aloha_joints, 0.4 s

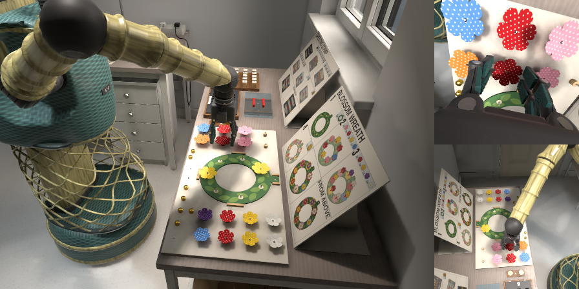R joints 127 27 45 110 -64 -58 -29, 685 -81 45, -1 0 -100, 100 3 -1, 61. Torso joints 444. Camera 856 -939 694, -17 77 -61, 98 22 0
[2.212, 0.465, 0.786, 1.924, -1.111, -1.009, -0.513, 0.54, 0.444]

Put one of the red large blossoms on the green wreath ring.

[2.212, 0.463, 0.786, 1.923, -1.110, -1.009, -0.512, 0.46, 0.444]
